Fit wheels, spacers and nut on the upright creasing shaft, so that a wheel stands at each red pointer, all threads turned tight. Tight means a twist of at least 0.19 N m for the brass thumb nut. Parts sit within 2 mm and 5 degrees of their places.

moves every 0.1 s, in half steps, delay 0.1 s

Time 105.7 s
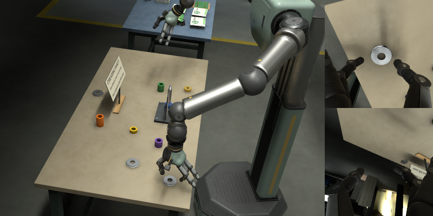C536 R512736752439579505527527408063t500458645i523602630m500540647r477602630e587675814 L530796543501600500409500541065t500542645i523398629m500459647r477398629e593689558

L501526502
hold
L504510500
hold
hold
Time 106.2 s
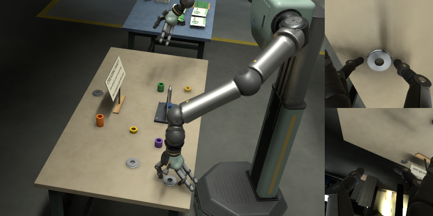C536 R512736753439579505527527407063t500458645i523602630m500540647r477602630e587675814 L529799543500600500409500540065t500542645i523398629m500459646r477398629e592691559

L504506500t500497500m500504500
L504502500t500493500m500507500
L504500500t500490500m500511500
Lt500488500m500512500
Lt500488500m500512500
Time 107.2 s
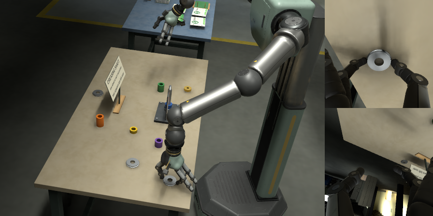C536 R512736753439579505527527408063t500458645i523602630m500540647r477602630e587675814 L529799543500600500409500541050t500535645i523401632m500467646r477401632e593690559

L504498500t500485497i500506505r500506505
L504494500i500507504r500507504
L504482500i500507504r500507504
L503468501i500507504r500507504
L500452506500502500500i500507504m500522494r500507504
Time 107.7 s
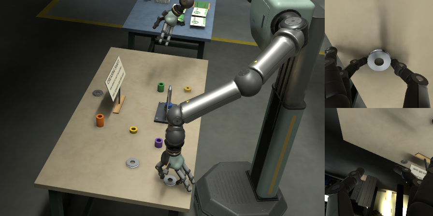C536 R511736752439579505527527408063t500458645i523602630m500540647r477602630e587675814 L529797543500600500409500541049t500535645i523412640m500468646r477412640e594688557

L495438517499504498500i500507504r500507504
L482426539500506500500i500507503r500507503
L472422562500508500500
L470426579500510500500
L471434589500510500500e470462517
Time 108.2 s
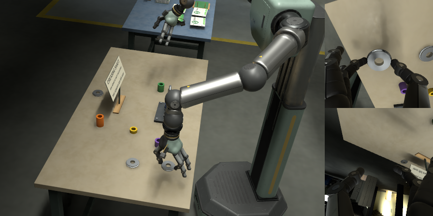C536 R512736752439579505527527408063t500458645i523602630m500540647r477602630e587675814 L525779552500600500411500545049t500535645i523421644m500468646r477421644e593679556

L476442596502512499500e466454523
L480446601502512499500e459448528
L485454604500512500500e462452531
L490456606500514500500e464454535
L496460606502514499500e466468536
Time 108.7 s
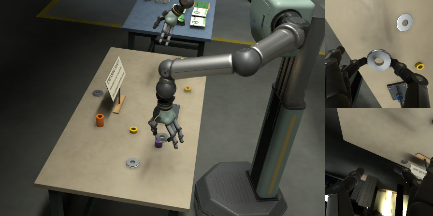C536 R512736752439579505527527408063t500458645i523602630m500540647r477602630e587675814 L519765579500600499417501555049t500535645i523422644m500468646r477422644e585666562

L496464606502514499500e464468541
L503470606502514499500e463468545
L508470608500514500500e464476547
L513474610500514500500e466484547
L517476609502514499500e466474553
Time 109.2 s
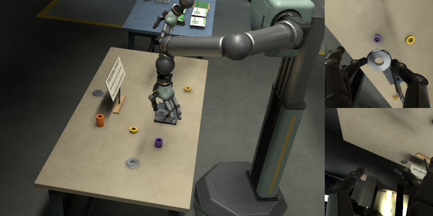C536 R511736752439579505527527408063t500458645i523602630m500540647r477602630e587675814 L519757608500600499425501566049t500535645i523422644m500468646r477422644e577659573

L521480609502512499500e469472554
L524482606500512500500
L530486606500514500500
L534488605502512499500
L539492605502512499500
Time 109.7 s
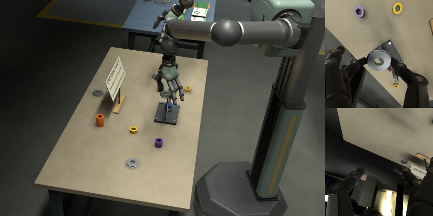C536 R512736753439579505527527407063t500458645i523602630m500540647r477602630e587675814 L525753638500600499433501575049t500535645i523422644m500468646r477422644e569654587

L544498601502512499500e475484567
L549502597500510500500e478482568
L548506589501508502500e481494564
L540514568502506499500e484510550
L528514541502504499500e489518534
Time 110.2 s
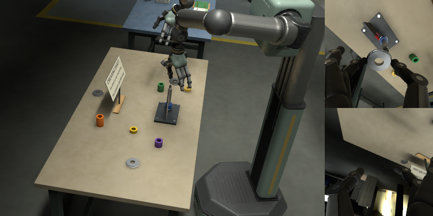C536 R512737753439579505527527407063t500458645i523602630m500540647r477602630e587675814 L536754665500600499441501580049t500535645i523422644m500468646r477422644e563653603

L514508516e495512515
hold
L504498499
hold
hold
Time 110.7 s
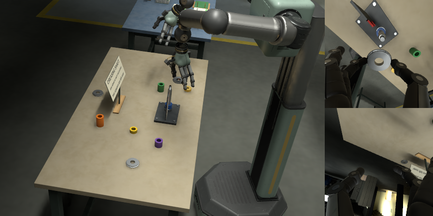C536 R511736752439579505527527408063t500458645i523602630m500540647r477602630e587675814 L539756668501600500441500581049t500535645i523422644m500468646r477422644e563654605

hold
L502498495
hold
hold
hold
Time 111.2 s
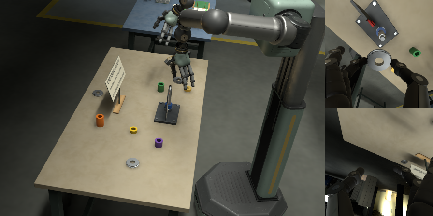C536 R511736753439579505527527407063t500458645i523602630m500540647r477602630e587675814 L539756668501600500441500581049t500535645i523422644m500468646r477422644e563654605

hold
L477500483
L453502470
L455502470
L468502476
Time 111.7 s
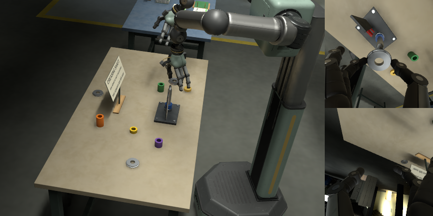C536 R511736753439579505527527407063t500458645i523602630m500540647r477602630e587675814 L531756664501600500441500581049t500535645i523422644m500468646r477422644e563654604

L486510486
L499520496
L504534500499500503500
L504544499
L504554499499500503500
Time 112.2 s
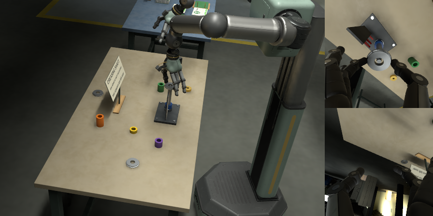C536 R512736753439579505527527407063t500458645i523602630m500540647r477602630e587675814 L529764663500600500441500581049t500535645i523422644m500468646r477422644e562659605

L504558499498500505500
L506552500491500512500
L506542500484500521500
L510536503481500528500
L509536501479500529500
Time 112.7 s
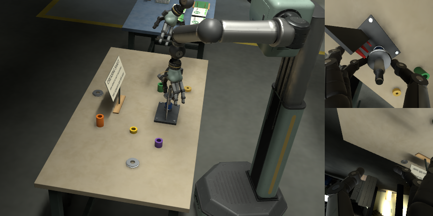C536 R511736753439579505527527407063t500458645i523602630m500540647r477602630e587675814 L529778663486598489441500581049t500535645i523422644m500468646r477422644e560666612

L509536501481500524500
L508534499487500517500
L506528498493500511500
L506520498
L506510498
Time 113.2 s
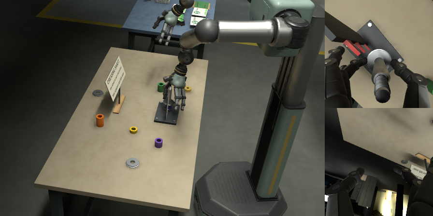C536 R511736753439579505527527407063t500458645i523602630m500540647r477602630e587675814 L529786663472594480441500581049t500535645i523422644m500468646r477422644e560672621

L506504498
hold
hold
R489502483508488499500 Lt500492499m500511498
R475506467519474499500e463498475 L506500498t500501500m500501500
R467518444533452498500e448496462 Lm500499500
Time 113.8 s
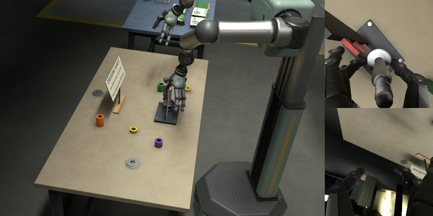C536 R510737751439579505533530411063t500458645i523602630m500540647r477602630e583675812 L529786663472594480441500581050t500535645i523422644m500468646r477422644e560672621

R467528427546434498500e440506452 L504496499
R481540424554424497500e443516449 L507480502t500501500m500499500
R499546428558418496500 L513458506i500498499m500498500r500498499
R515548437559418498500 L521434511t500505500i500494497m500495500r500494497e500456500
R527550445558418500500 L528414511501500504500t500508500i500486492m500491500r500486492e502438499
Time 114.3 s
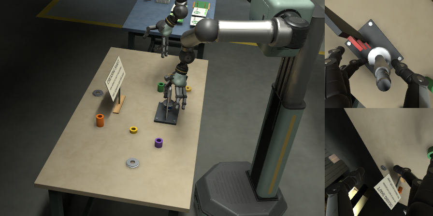C536 R504747732439579502575558470063t500458645i523602630m500540647r477602630e569678799 L531780664472594480441500581054t500537645i523421644m500466646r477421644e560667621

R535552451558416500500 L529402504500500506500i500484491m500492500r500484491e505426492
R539552456557418498500 L527398492500500506500e512410491
R540554458558418500500e487526477 L521402469499500509500i500491494r500491494e517408477
R541556461558418502500 L516412450500502511500i500493494r500493494e526410461
R544558464558418502500 L511424430500502511500i500494495r500494495e533414445
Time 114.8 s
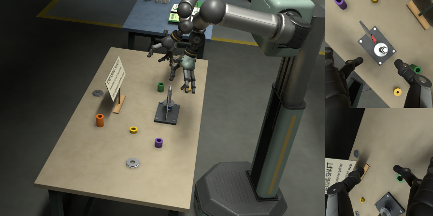C536 R513763720439579498563550559063t500458645i523602630m500540647r477602630e565684792 L537754661465592480442496581069t500545645i523402634m500457646r477402634e564643615

R547562466558418502500 L505436415500500511500e536432429
R544572469555420503500 L500452406500500511500e536458412
R537576474550426503500 L496464401500502511500e539476403
R521564482539446503500 L492474398500502513500e543496390
R505544490525466504500 L490482397500500513500e548510387
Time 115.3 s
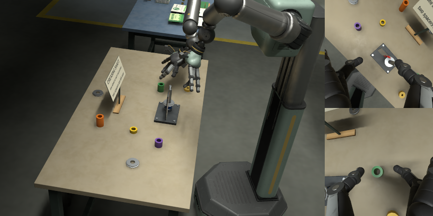C536 R524782712439579495501508600063t500458645i523602630m500540647r477602630e561688785 L537740637455587481444489582070t500545645i523397629m500457646r477397629e575632591

R499524496511482502500 L489488395500500511500e557514389
L487488396500500513500e568532383
L485490397500500513500e579554377
L487496396500502511500e589566384
L486498399500502511500e595574399
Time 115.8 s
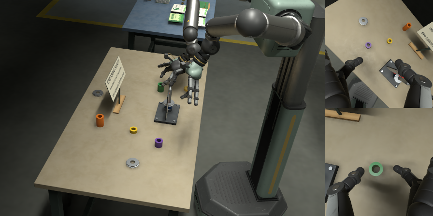C536 R523787711438578494490500599063t500458645i523602630m500540647r477602630e560687784 L533737609446582482446483583070t500545645i523398629m500457646r477398629e595642558

L486498405499500509500e594564419
L489498423498500507500e574546447
L493498451e550532469
L496498478499500503500
hold
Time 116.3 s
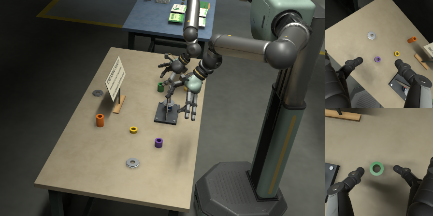C536 R523786711438578494490500599063t500458645i523602630m500540647r477602630e560687784 L530737588442579482448481583070t500545645i523398629m500457646r477398629e613654545

hold
hold
hold
hold
L503498503
R503498501
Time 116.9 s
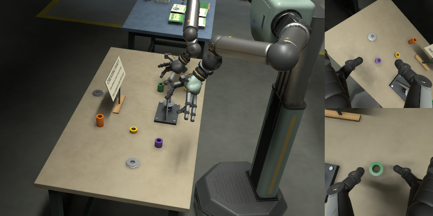C536 R523786711438578494490500599063t500458645i523602630m500540647r477602630e560687784 L529737588441579482448481583070t500545645i523398629m500457646r477398629e613654545

hold
L501498504
hold
hold
R500516496t500503500m500497500
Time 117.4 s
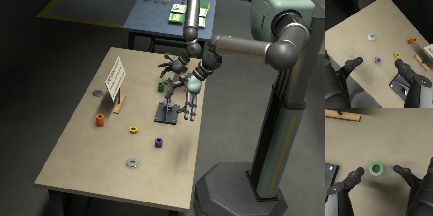C536 R523786711438578494490500599063t500458645i523602630m500540647r477602630e560687784 L529737589442579482448481583070t500545645i523398629m500457646r477398629e612654545

R500530489t500505500m500495500
R499532492m500495500 L503498501
R494522496t500505500m500495500
R496512500t500505500m500495500
Rt500505500m500495500
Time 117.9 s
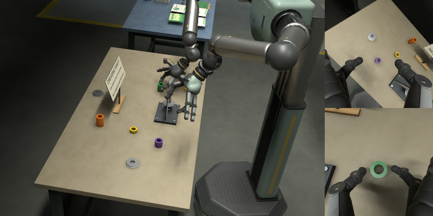C536 R522793709438579494490500600051t500464645i523602630m500533647r477602630e559690780 L529737589442579482448481583070t500545645i523398629m500457646r477398629e612654545

Rt500505500m500495500
Rt500505500m500495500
Rt500505500m500495500
Rt500505500m500495500
Rt500505500m500495500
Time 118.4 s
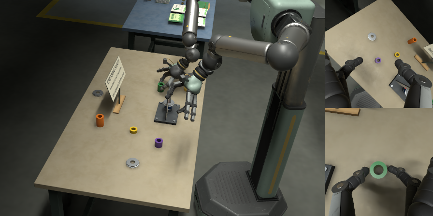C536 R522793709438579494490500600038t500471645i523602630m500526647r477602630e559690780 L529737589442579482448481583070t500545645i523398629m500457646r477398629e612654545

Rt500505500m500495500
Rt500505500m500495500
Rt500505499m500492498
R503496501t500517494i500496503m500474489r500496503
R503480501t500528488i500494505m500459478r500494505
